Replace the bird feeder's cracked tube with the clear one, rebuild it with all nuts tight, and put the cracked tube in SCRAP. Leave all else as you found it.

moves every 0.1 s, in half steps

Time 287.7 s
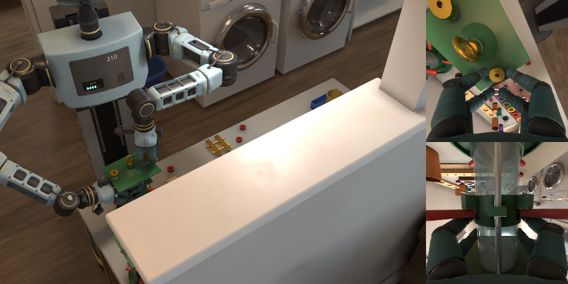C545 R431796498579527555443500582067t518459631i519543631m481539631r481463631e327741491 L447774507500600500492500600028t519522630i519478631m481488627r481511627e505726556

Ri507450483m506453482r507545483 L492498523500360500500t500501501i500498500m500490504r500511504
Ri507450483m506453482r507545483 L488498522500360500500t500502501m500492503r500508503
Ri507450483m506453482r507545483 L484500517500362500500m500495502r500505502e496490497
Ri507450483m506453482r507545483 L487500514500392500500r500503501
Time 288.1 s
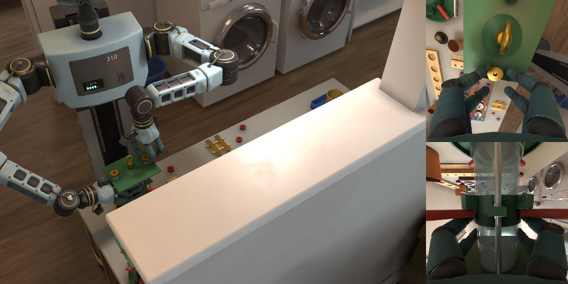C545 R431796498579527555443500582067t518459631i519543631m481539631r481463631e327741491 L445774511500600500421500562031t519524631i519476631m481478630r481522631e506725557

Ri507450483m506453482r507545483 L493500507500436500500
Ri507450483m506453482r507545483 Lm500498500r500502500
Ri507450483m506453482r506545483 Lm500499500r500501500
Ri507450483m506453482r506545483
